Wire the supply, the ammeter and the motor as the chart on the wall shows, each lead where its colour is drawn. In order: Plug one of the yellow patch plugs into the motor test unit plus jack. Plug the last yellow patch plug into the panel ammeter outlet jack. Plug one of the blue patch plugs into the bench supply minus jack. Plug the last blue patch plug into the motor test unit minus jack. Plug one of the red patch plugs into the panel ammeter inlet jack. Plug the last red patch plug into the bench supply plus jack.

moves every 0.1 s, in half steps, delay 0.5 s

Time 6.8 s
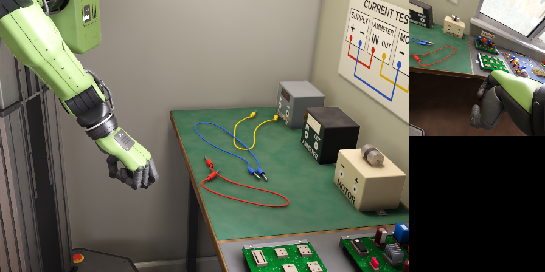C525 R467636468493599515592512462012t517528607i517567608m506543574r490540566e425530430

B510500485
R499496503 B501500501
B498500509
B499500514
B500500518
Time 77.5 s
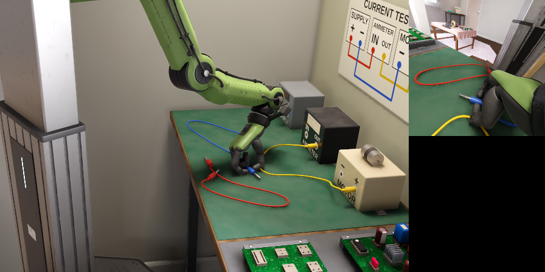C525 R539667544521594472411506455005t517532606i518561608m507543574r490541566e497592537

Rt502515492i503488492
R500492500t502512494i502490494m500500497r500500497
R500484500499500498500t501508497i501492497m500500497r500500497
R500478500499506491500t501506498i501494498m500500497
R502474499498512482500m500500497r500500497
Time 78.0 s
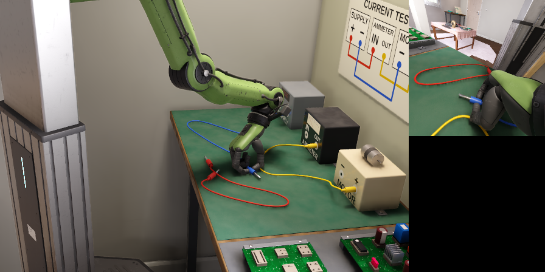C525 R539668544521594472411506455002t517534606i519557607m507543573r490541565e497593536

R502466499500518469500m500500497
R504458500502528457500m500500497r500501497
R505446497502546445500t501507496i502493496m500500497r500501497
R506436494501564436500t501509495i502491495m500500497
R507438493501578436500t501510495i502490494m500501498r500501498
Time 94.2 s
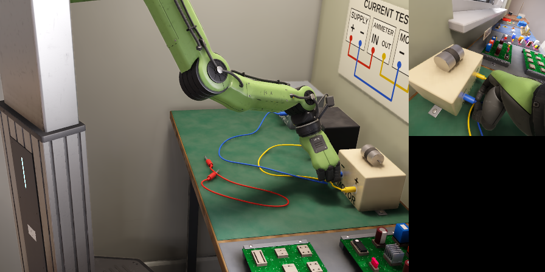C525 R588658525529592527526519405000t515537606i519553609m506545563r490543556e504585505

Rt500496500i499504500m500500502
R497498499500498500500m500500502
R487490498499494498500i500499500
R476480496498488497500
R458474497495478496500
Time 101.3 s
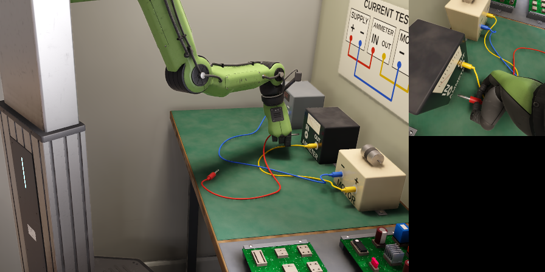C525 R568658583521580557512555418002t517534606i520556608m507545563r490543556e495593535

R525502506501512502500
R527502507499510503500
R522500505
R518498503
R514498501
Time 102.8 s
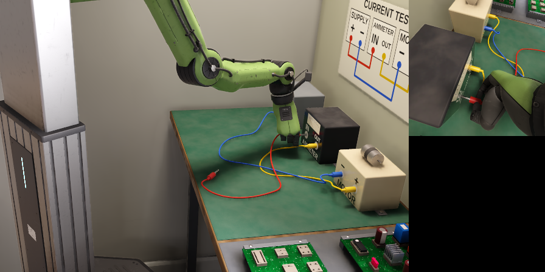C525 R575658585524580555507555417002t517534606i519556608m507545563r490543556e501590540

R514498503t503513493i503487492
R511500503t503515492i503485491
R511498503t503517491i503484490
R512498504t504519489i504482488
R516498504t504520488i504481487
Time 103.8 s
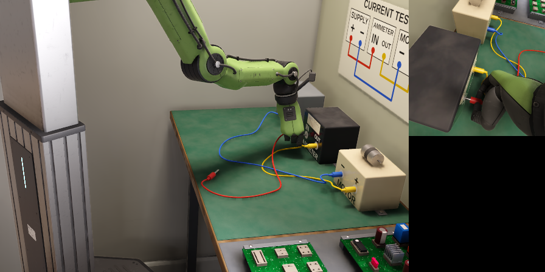C525 R578658585524581554506554416001t516534606i519556608m507545563r490543556e505588542

hold
R530498507502500499500
hold
hold
R533498508
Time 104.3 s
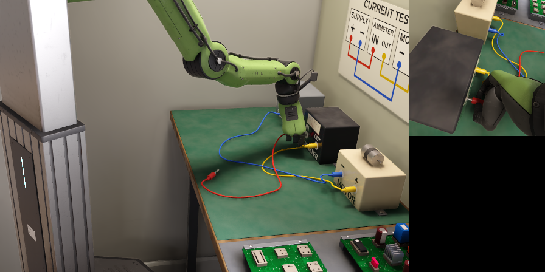C525 R579658585524581554507554416000t513535605i519556608m507545563r490543556e507587543

R537498510
hold
R536498509
hold
hold
R515500505t509519490
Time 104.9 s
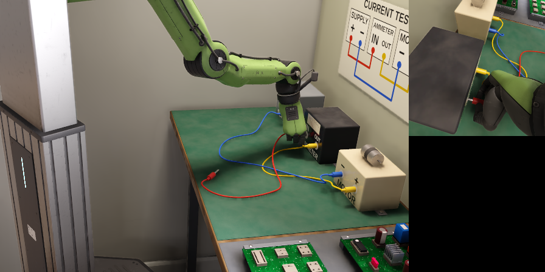C525 R580658585524581554506554416000t511535605i519556608m507545563r490543556e507587544

R499500503t508513493i503487491m500499503r500499502
R497500502t506503498i500499496m500499506r500497506
Rt505495502i499507499m500498508r500498506
Rt505494501i499508500m500500504r500498507
Rt505494501i499508500m500500502r500499505
Rt501497500i499506501m500500502
R496500498t500499500m500500504r500500502
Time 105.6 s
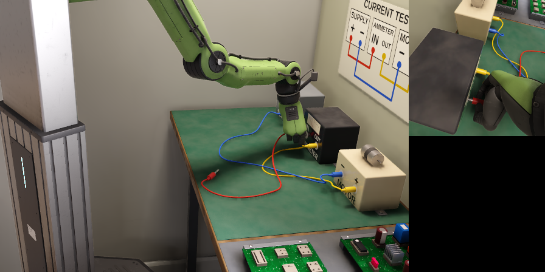C525 R579658585525580554507555416000t513535606i518556608m507544564r490543557e505588542

R480496494t499501500i499503501
R465494489t499505500i500498500
R468496489500500500500t500505500i501495500
R482500494
Rt500502500i501495500
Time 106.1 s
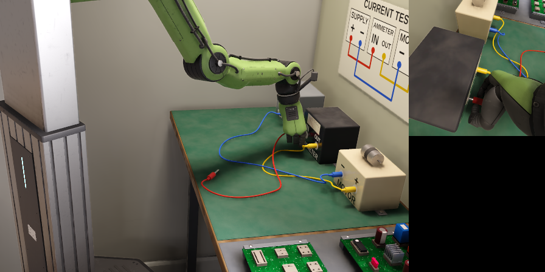C525 R580658586524580555507555417011t518528607i517565608m507543571r490540565e505588542

Ri501495500
R498500501i501495500
Rt500502500i500495500
Rt500503500i500495500
R500502500t500503500i500495500
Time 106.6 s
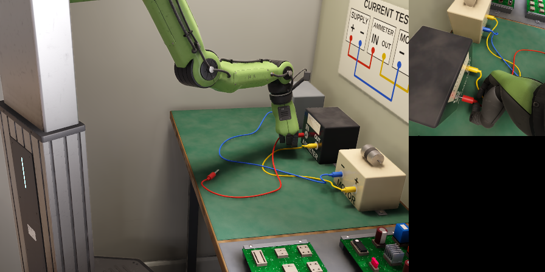C525 R574657584524580555507555417004t518533607i518561608m507543574r490540566e500591538

R508500502t500504499i500500499
R519500505t500504499
R525500506t501504497i501495497m500500499r500500499
R526500505i501493498m500500498r500500498
R532498506r500500497
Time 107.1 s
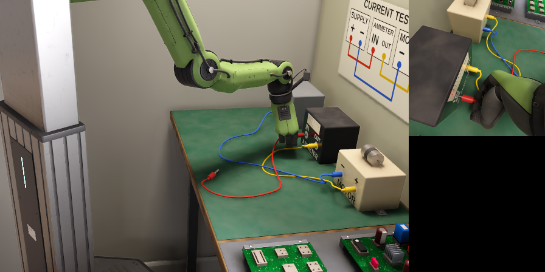C525 R574657584524580555507555417000t518535607i519554609m507543574r490540566e500591538

R536496509501500497500t502504498i501494498m500500498
Rt502505498m500500498r500501498
R523498507
hold
Rt502506497i501494497m500500499r500500499
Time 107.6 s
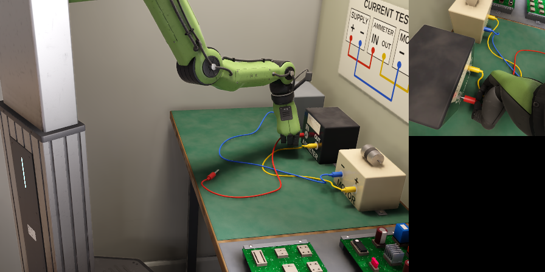C525 R576658584524581554506554416000t516536606i519553608m507543572r490540564e503589541

Rt502507497i501493497
R523498507i502493496m500500499r500500499
Rt502508496i502492496m500500499r500500499
R518498506t502509496
R510496505t501510495i499491495m500500499
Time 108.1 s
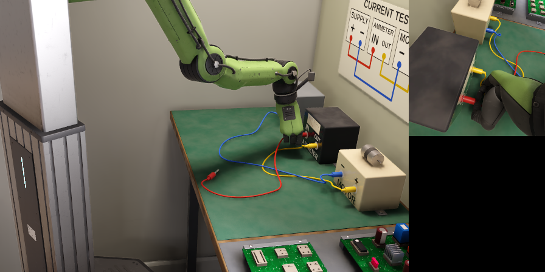C525 R577658585524581554506554416000t516535606i519553607m507543570r490541562e504589541

R508494505
R505494504t500512494m500500499r500501499
R505496504t500507497i498495496m499500501r500500501
R508496505t500499500i497506499m499500504r500499503
Rt500493501i497513500m500500506r500499505
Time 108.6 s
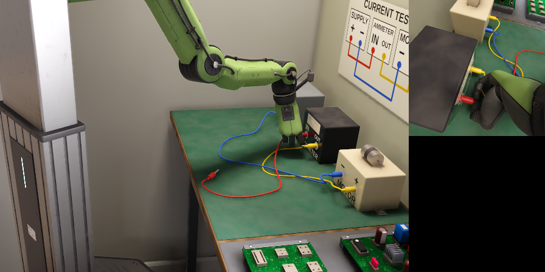C525 R576658584524581554506554416000t519534607i523552608m507544569r490541561e503589541

Rt501491501i498514500m500500502
Rt501491502m500500502
Rt500497500r500500501
R497500499500500500500t500500499
R496498498i500502500
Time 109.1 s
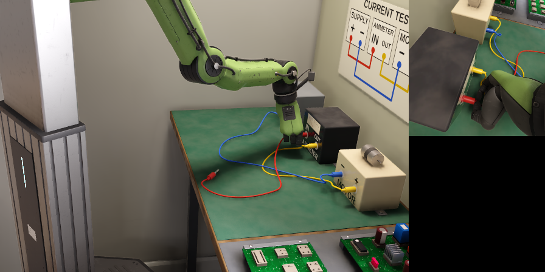C525 R577657585524580554507554416005t517532607i518561608m506543573r490540564e503589541

R491494494501498497500
R482488490503494493500
R466482486504488488500
R449476482505480485500i500499500
R433468471502464480500
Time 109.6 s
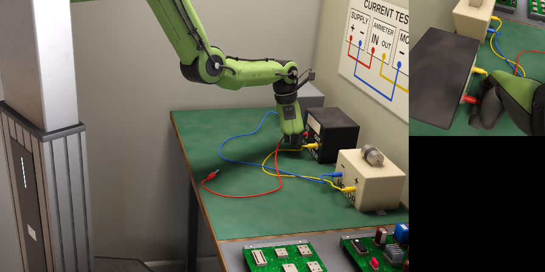C525 R577657585524580554507555416013t517527606i517567607m506543574r490540566e503589541

R420464462499450475500
R407476451493438474500
R396490444489432474500
R390504443487428475500
R389512446485428476500
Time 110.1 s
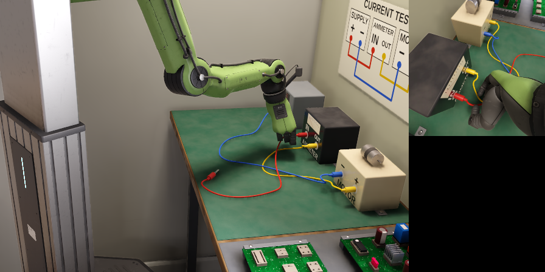C525 R565651579522576561532554422013t517527606i517567607m506543574r490540566e490595526

R390514450484428474500
R392514454486428473500
R401512460488430472500
R413512469489438471500
R429512476491448473500
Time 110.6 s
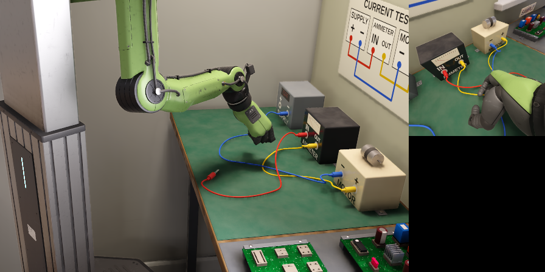C525 R536650564501580560583533455013t517527606i517567607m506543574r490540566e466592497

R445514480492462479500
R469508488495480489500
R488504496498492497500
R497500499
hold
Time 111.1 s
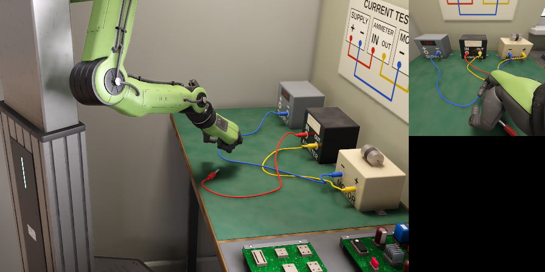C525 R513653555491587548600507506013t517527606i517567607m506543574r490540566e449580480

B500500499
B500500490
B500500474
B500500455
R499500498 B500500442
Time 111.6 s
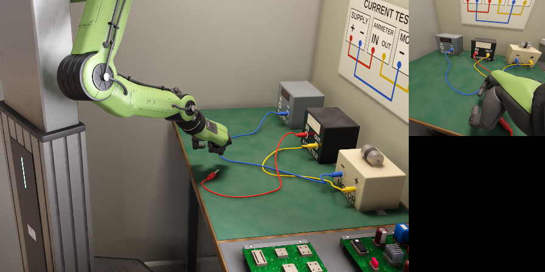C525 R511654554491588546599504512013t517527606i517567607m506543574r490540566e446578479

B500500436
B500500437
B500500444
B500500457
B500500474
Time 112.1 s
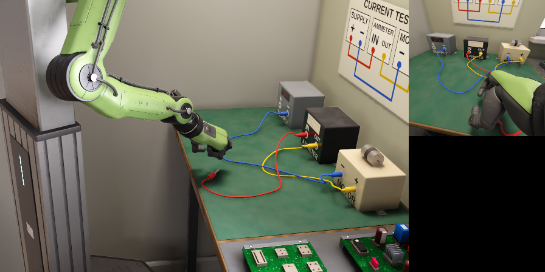C525 R510654541498588547600504498013t517527606i517567607m506543574r490540566e438578477

hold
hold
R502500503
R501500502
R500500500500500500500
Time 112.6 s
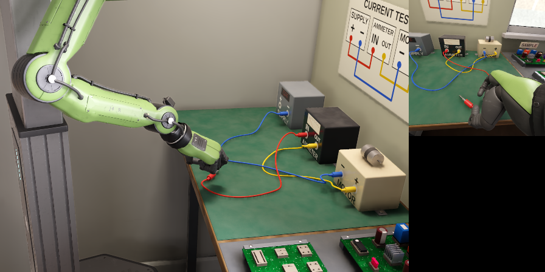C525 R507654527505588546598504482013t517527606i517567607m506543574r490540566e424578475

hold
hold
R506508510500502500500
R513518520
R516528526500504500500
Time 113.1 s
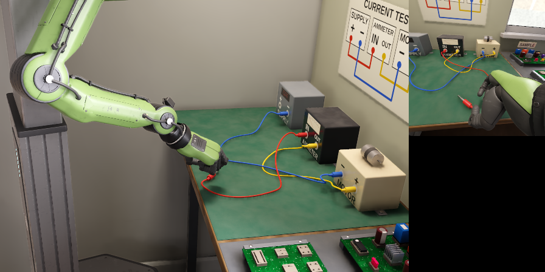C525 R508654528505588546598504482013t517527606i517567607m506543574r490540566e424578476

R515536521499504503500
R512536516
R509534511499502503500
R504528507498502504500
R502522503t500504500i500496500
R501516502
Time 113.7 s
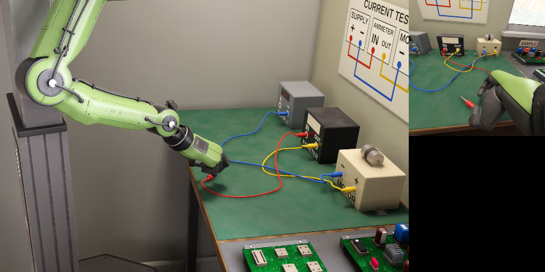C525 R510660532506589546598504480013t517527606i517567607m506543574r490540566e426584483

R500512500t500504500i500495500
R500506500i501495500
Rt500502500
Rt500502500i500496500
Rt500497500i500496501
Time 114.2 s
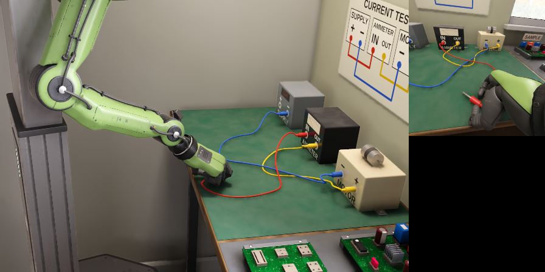C525 R512667534504589545597506478009t517530606i518564608m506543574r490540566e428587488

Rt500501499i500498499
Rt501508496i501493496m500500498r500500498
R497502499t501515493i502489493m500500497r500500497
R498494501t501512494m500500497
R498484501t501507498i501493497m500500497r500500497
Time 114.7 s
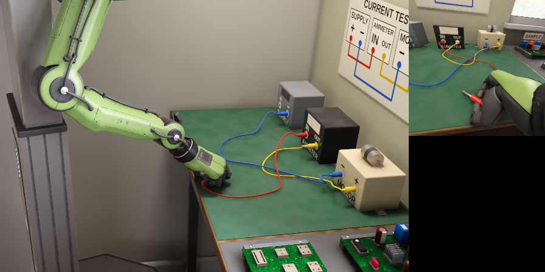C525 R512667534505589545597506478004t517533606i518560607m506543574r490540566e428587489

R500472500502500499500t502504499i501494498m500500497r500500497
R503462501m500500497
R507448503504500495500m500500497r500500497
R512438504506500491500t501505498m500500497
R522448505513502490500
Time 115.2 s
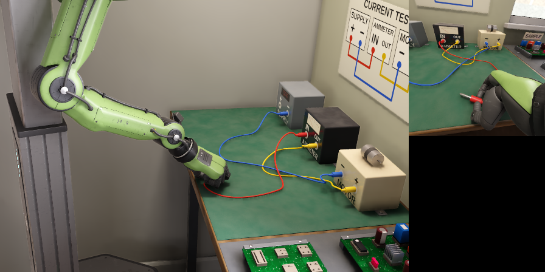C525 R512666534504589545597506478001t517535605i518558607m506543570r490540563e428587488

R529468506516504488500m500500497r500501498
R529492506517506490500
R524510504514506492500
R513512502m500501499r500501499
hold
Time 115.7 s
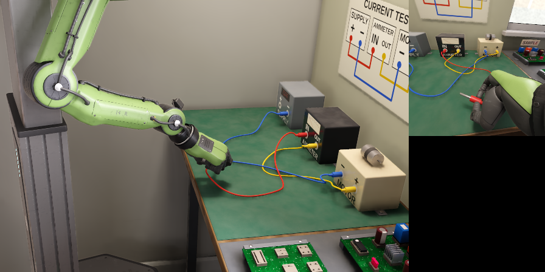C525 R515653535509586550598502478001t518534606i518558607m506543566r490540559e427584482

R500500500
hold
hold
B500500505
B500500515
